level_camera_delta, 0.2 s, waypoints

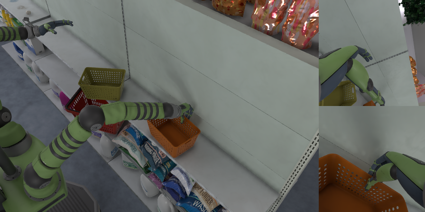R 132 1171 1040, 18 97 16, 72 -24 65, 24, tips 15 19 147, 23 58 143, 6 58 144. L -565 850 1466, 90 -11 -41, -42 -10 -90, 118, tips 15 27 141, 23 -110 144, 6 -110 144. Camera 1658, -1 72 70, 100 1 0

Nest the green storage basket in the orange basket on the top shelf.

R492452507505498495528t500486499i500515500m500515500 L500500500500500500500
